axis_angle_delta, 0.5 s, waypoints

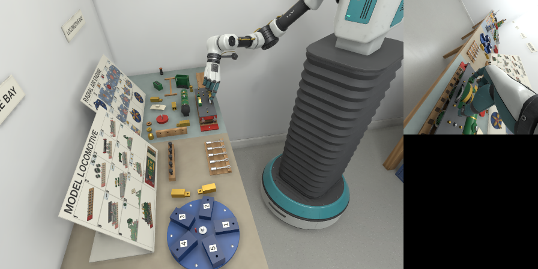R 490 -373 952, 31 -15 -94, 50 87 2, 60, tips 15 -5 124, 15 94 126, 7 45 62, -10 42 56, -22 42 51. Base. Camera 1063 387 1553, -41 -62 -67, -79 60 -8

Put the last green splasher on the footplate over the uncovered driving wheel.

position: 0.1 0.0 -0.8; rotation: 0.42 0.87 -0.23 0.1; gripper: 4.5; thumb: 0.1 1.9 0.2; index: 0.1 -1.9 0.1; middle: 0.0 0.0 0.0; ring: 0.0 -0.1 0.1; little: 0.1 -0.1 0.1
base: 0.0 0.0 0.0
